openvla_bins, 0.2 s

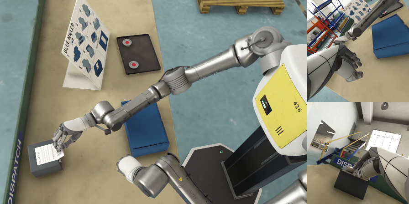R -380 186 1078, -59 78 20, -56 -22 -80, 0, tips 17 43 135, 26 57 136, 7 58 136, -11 44 72. L -88 269 1010, -11 53 84, 67 66 -33, 18, tips 16 -34 134, 25 -67 135, 7 -68 135, -11 -43 72. Base. Camera 1141, 11 -53 -84

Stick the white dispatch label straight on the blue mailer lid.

129 127 128 128 128 128 0 129 139 123 126 123 125 127 122 125 128 128 126 128 128 128 128 128 128 44 128 128 128 128 128 128 128 128 128 128 128 128 128 128 128
